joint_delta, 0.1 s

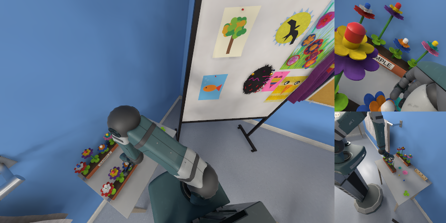R joints -46 50 130 -37 13, 351 337 128, -8 11 -99, 81 59 0, 14, tips 17 27 106, 17 67 108, 6 43 72. Torso joints 811. Base. Camera 15 148 961, 64 -21 -74, -32 -95 0

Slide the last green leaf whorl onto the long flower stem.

R507464517518499499t500500500i500500500m500501502 B500500500
